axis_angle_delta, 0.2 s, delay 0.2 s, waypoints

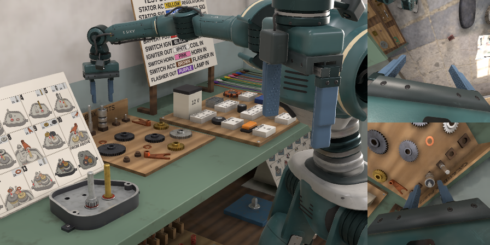R 398 -693 124, 0 0 -100, 100 3 0, 44. L 363 447 417, 0 0 -100, 0 100 0, 110. Base. Camera 696 994 635, -31 -89 -33, -95 33 0

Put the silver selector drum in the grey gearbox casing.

right position: 0.1 -0.7 -3.7; rotation: -0.44 0.05 0.90 1.5
left position: 0.0 0.0 0.0
base: 0.0 0.0 0.0
